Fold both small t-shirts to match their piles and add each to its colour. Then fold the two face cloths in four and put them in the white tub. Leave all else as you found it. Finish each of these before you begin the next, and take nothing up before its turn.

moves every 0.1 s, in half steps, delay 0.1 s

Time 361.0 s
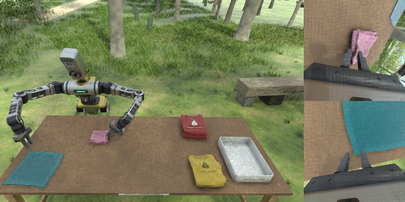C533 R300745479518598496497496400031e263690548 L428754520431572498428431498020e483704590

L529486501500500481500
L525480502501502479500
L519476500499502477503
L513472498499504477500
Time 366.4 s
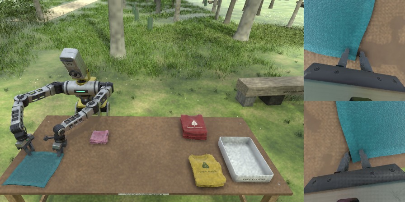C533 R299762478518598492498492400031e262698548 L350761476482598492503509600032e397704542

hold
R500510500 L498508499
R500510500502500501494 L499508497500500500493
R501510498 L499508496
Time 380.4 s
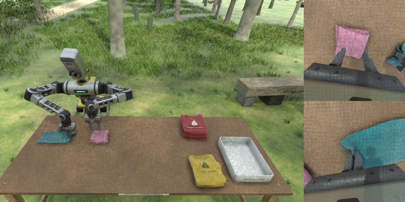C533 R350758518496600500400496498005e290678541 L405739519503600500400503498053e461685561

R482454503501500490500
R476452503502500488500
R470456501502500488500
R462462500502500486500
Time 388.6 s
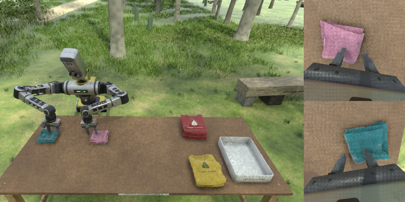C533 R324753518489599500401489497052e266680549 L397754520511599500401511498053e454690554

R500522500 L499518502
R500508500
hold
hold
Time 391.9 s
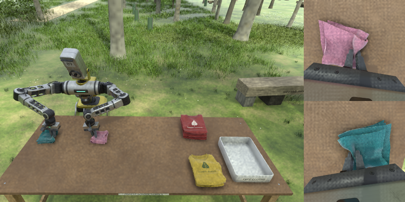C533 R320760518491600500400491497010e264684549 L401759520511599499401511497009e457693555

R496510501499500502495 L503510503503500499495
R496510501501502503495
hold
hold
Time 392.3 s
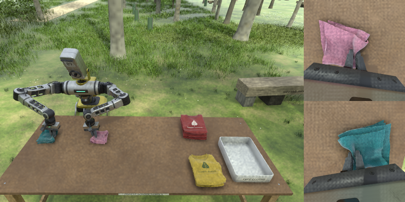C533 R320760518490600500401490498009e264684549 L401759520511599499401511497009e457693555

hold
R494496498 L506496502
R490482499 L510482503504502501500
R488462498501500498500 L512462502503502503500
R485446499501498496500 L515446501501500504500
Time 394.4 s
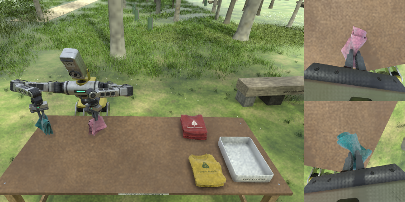C533 R313714517500600495418497442009e255672561 L408714519500600495416503554009e463679565

R506480500497466503500 L496480501499534497500
R506480500497466503500 L494480498497534497500
R506482500497466501500 L494482498496534499500
R507484498497466501500 L494484498496534499500
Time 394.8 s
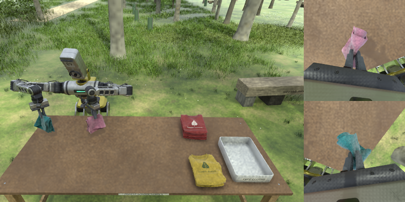C533 R315711517500600493433495426009e256671561 L407711519500600493430505571009e462678564

R509486499497466503500e506490500 L496484501497534497500
R509486499497466503500 L496484499497534497500
R508484501497466503500 L496486499497534497500e496484505
R506486500497468503500 L494486498497534497500e495476509
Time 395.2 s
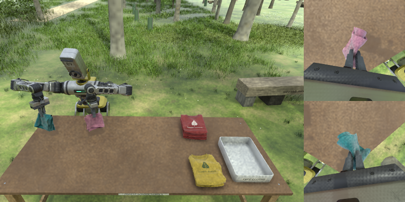C533 R316708517500600491453492412009e257670560 L406708519500600491449508586009e461676564

R506486500495468503500 L494486498497534497500e494482504
R507486498495466503500 L494488498497534497500
R507488498496466505500 L496488499495534496500
R507490498496466505500 L496488499495534496500
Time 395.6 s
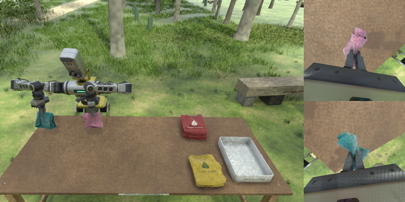C533 R318705517500599488476488404009e258669560 L405705519500599488472511595009e460674565

R507490498494466504500 L496490499496534494500
R505490497494468504500 L494490498496534494500
R504492499494474504500 L496492499495526496500
R504496499497482503500 L499496497497518497500
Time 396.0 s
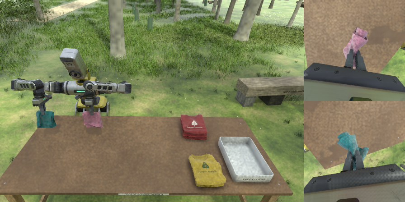C533 R319703516500599483500483401008e259669559 L404703518501599484495516599009e460673564

L499498497498510499500
L498500499498504499500
hold
hold
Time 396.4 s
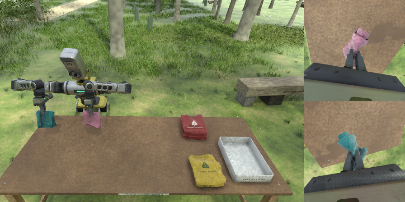C533 R319703516500599483502484401008e259669559 L403703518501599483498517599009e460674564

R500498500498498499500
hold
hold
R500500500 L500498500500502500500
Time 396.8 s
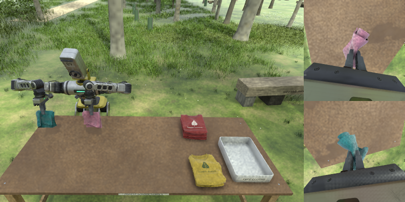C533 R319702516500598483502483402008e259669559 L404703518501599483498517599009e460674564

hold
L500500500
hold
hold
hold
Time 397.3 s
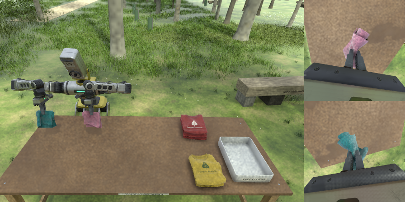C533 R319702516500599483502483402008e259669559 L404702518500599484498516599009e460674564

hold
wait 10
B496500500
B485500500
B470500500
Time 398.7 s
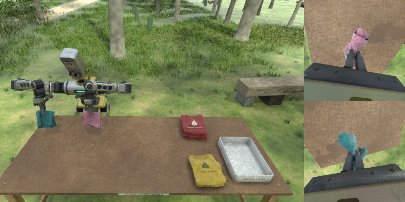C533 R319703517500599483502483401008e259670562 L404703519500599484498516599009e460674567

B460500500
B461500500
B472500500
B489500501
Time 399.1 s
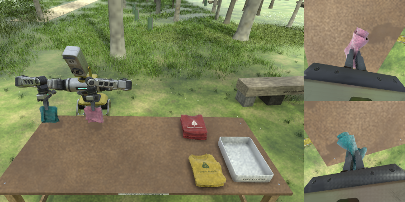C533 R319702533500598482502482402008e258669577 L403702535501599483498517599009e459674582

B499500505
R499502496502500501500 L501502496 B500500511
R500500500 B497500518
B494500525
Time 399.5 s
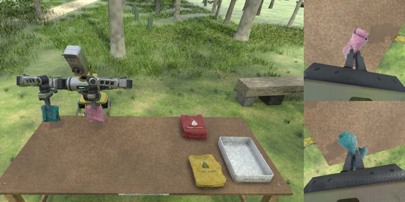C533 R322702534501599483505483402008e260669575 L406702538501599484495516599009e461674586

R502500501 B493500532
R502500501 L502500501 B491500539
B489499545
L502500501500498500500 B488499551
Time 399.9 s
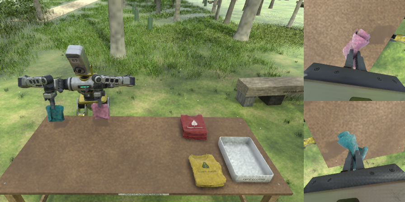C533 R332703534502599483514483402008e268669568 L416703546502599484487516598009e466674602

B487499556
R502500501500498500500 B486500562
R502500501 B485499566
L499498502 B484499571
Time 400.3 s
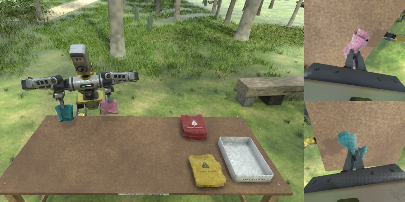C533 R351703537505599484531483406008e282669559 L431703563505599485470516594009e471674628

L499498502500498500500 B483499575
B483499578
B482498580
B481498583
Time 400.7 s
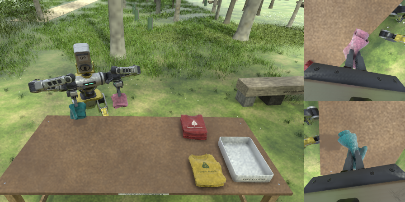C533 R373703545508599486551483416008e302669552 L446702589509599486449516585009e471674662

L500500500 B481499585
L502500501500498500500 B481499586
B481498586
B480498586
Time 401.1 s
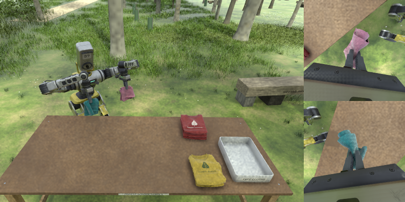C533 R396703561512599488571484431008e326669549 L455703622512599489430516569009e461674698

R500498500 B481499585
B481499584
B482498583
B482498580
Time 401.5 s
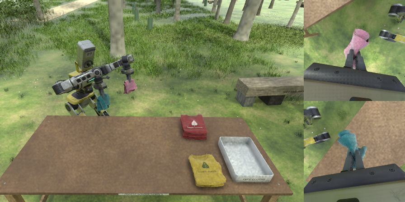C533 R416702584514599492587484454008e349669553 L455702659515599492413516547009e442674731

B483499577
B483499573
B484499569
L499500497 B485499565
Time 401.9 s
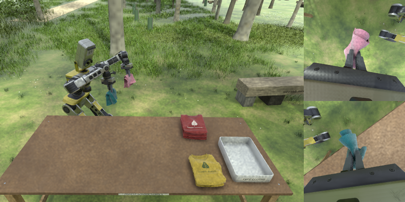C533 R426702606516599495595483474008e367669560 L448702687516599496405517526009e420674754

B487500560
B488500554
B489499549
R499500497 B490499543
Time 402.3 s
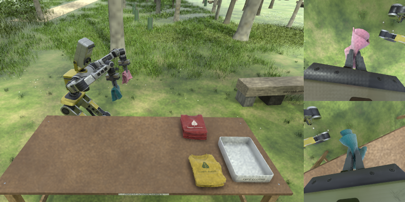C533 R430702621516599498598483488008e380669569 L440703705516599498402517512009e400674768

B492500536
B494500529
L501500498 B495500523
B496500516
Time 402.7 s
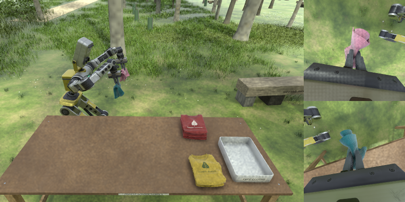C533 R432702632517599499599483498008e387669574 L433703717516599500401516502009e388674775

R499500497 L501498498500500500500 B498500509
hold
B504500500
B508500499
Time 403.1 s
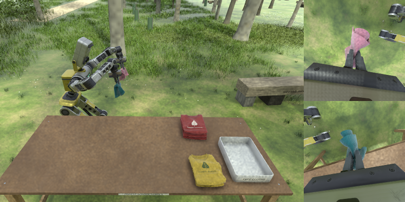C533 R432702634517599500599483500008e388670575 L432702719517599500401517500009e387674776

B512500500
B516500500
B520500500
B525500500
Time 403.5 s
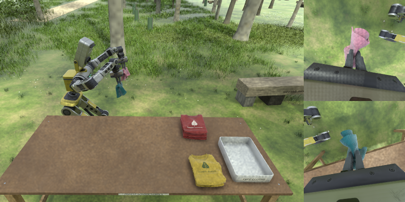C533 R437702634517599500599483500008e394670575 L437702719517599500401517500009e393674776

B529500500
B533500500
B536500500
B540500500
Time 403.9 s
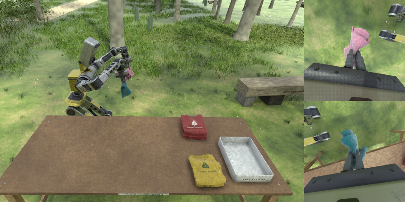C533 R450702634517599500599483500008e408670575 L450702719517599500401517500009e407674776

B544500500
B547500500
B550500500
B554500499
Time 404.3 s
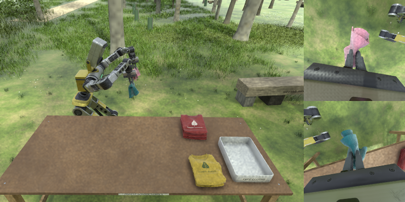C533 R472702635517599500599483500008e428670575 L472702719517599500401517500009e427674776

B557500499
B560500500
B562500500
B565500500
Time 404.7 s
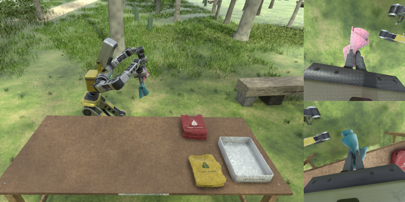C533 R494702635517599500599483500008e453670576 L494702720517599500401517500009e452674777

B567500500
B569500500
B571500499
B573500499
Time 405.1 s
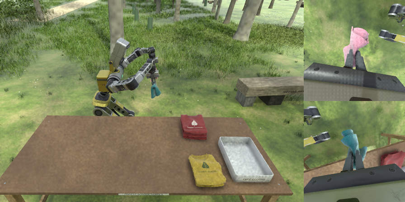C533 R523702635517599500599483500008e482670576 L523702720517599500401517500009e482674777

B574500500
B575500500
B576500500
B577500499
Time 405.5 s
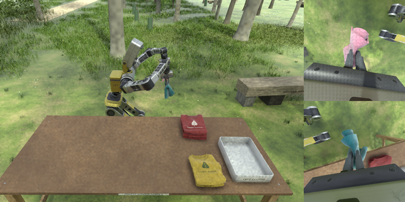C533 R554702636517599500599483500008e514670576 L555702720517599500401517500009e514674777

B577500500
B577500500
B577500500
B577500499
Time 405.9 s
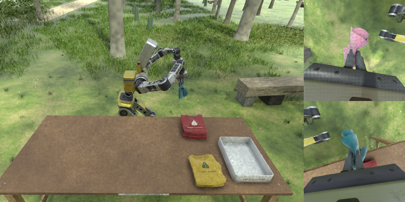C533 R592702636517599500599483500008e547670577 L592702721517599500401517501009e547674778

B577500499
B576500500
B575500500
B574500500
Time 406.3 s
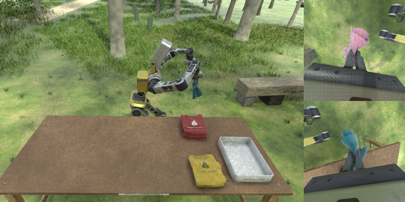C533 R624702636517599500599483500008e579670577 L624702721516599500401516501009e580674778

B573500499
B571500499
B568500500
B566500500
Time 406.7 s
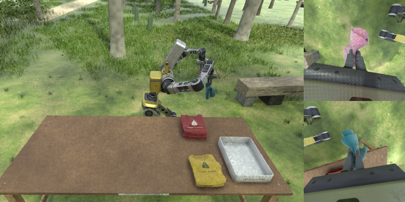C533 R651702636517599500599483500008e610670577 L651702721516599500401516501009e610674778

B564500500
B562500500
B560500500
B557500499
